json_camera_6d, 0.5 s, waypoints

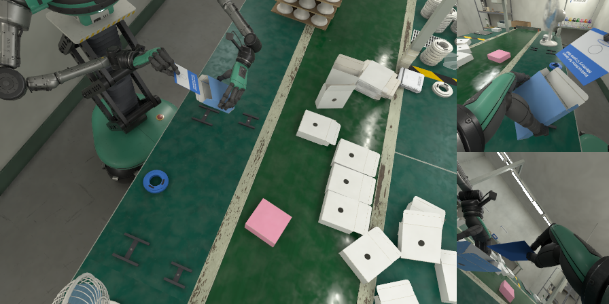R -175 -264 1047, 77 62 14, 52 -49 -70, 0, tips 15 39 124, 17 50 125, 6 43 66, -10 41 60, -22 40 54. L -37 -221 1187, -68 51 52, -16 -81 57, 96, tips 15 16 120, 21 -113 121, 4 -109 124, -13 -107 122, -28 -103 103. Base. Camera 1039, 6 -50 -86
{"right": {"position": [-0.175, -0.264, 1.047], "rotation": [0.360, -0.613, 0.704, 0.520, -0.495, -0.696], "gripper": 0.000, "thumb": [0.015, 0.039, 0.124], "index": [0.017, 0.050, 0.125], "middle": [0.006, 0.043, 0.066], "ring": [-0.010, 0.041, 0.060], "little": [-0.022, 0.040, 0.054]}, "left": {"position": [-0.037, -0.221, 1.187], "rotation": [-0.711, -0.304, -0.634, -0.162, -0.807, 0.568], "gripper": 0.096, "thumb": [0.015, 0.016, 0.120], "index": [0.021, -0.113, 0.121], "middle": [0.004, -0.109, 0.124], "ring": [-0.013, -0.107, 0.122], "little": [-0.028, -0.103, 0.103]}, "base": [0.000, 0.000, 0.000]}

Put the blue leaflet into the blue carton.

{"right": {"position": [-0.167, -0.266, 1.051], "rotation": [0.301, -0.666, 0.683, 0.618, -0.409, -0.671], "gripper": 0.000, "thumb": [0.016, 0.045, 0.122], "index": [0.018, 0.044, 0.124], "middle": [0.006, 0.043, 0.066], "ring": [-0.010, 0.041, 0.059], "little": [-0.021, 0.040, 0.054]}, "left": {"position": [-0.037, -0.221, 1.187], "rotation": [-0.711, -0.304, -0.634, -0.162, -0.807, 0.568], "gripper": 0.096, "thumb": [0.013, 0.011, 0.122], "index": [0.021, -0.105, 0.124], "middle": [0.005, -0.108, 0.123], "ring": [-0.012, -0.102, 0.123], "little": [-0.028, -0.103, 0.103]}, "base": [0.000, 0.000, 0.000]}
